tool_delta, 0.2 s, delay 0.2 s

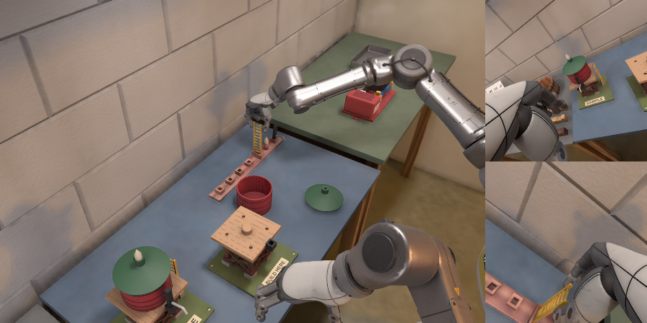R 46 824 1170, 0 100 0, -82 0 57, 20, tips 14 25 134, 17 75 135, 7 47 80, -11 44 71. L 94 638 370, 0 100 0, 97 0 -24, 104, tips 9 10 133, 25 -112 135, 6 -113 135, -11 -113 131. Base. Camera 969, 0 64 77, 100 1 0

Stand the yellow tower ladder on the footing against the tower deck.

R500500500500500500491t501506500i500496500m500500501r500500500 L500500500
